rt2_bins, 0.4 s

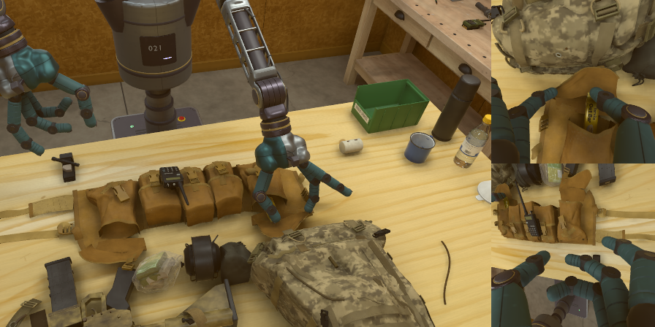R 816 -361 251, 28 31 -91, 0 -95 -33, 36, tips 0 -70 232, 37 78 235, 0 -6 220, -37 -34 165. L 1115 222 72, 54 10 -83, 1 -99 -12, 77, tips 0 55 232, 37 -164 207, 0 -50 235, -37 -164 207. Camera 1791 -217 1036, -65 27 -71, 31 95 7

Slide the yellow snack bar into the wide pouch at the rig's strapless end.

0 128 128 128 128 128 128 210 128 128 128 128 128 128 128 128 128 128 128 128 127 128 128 128 129 128 159 128 127 128 128 128 128 128 128 128 128 128 128
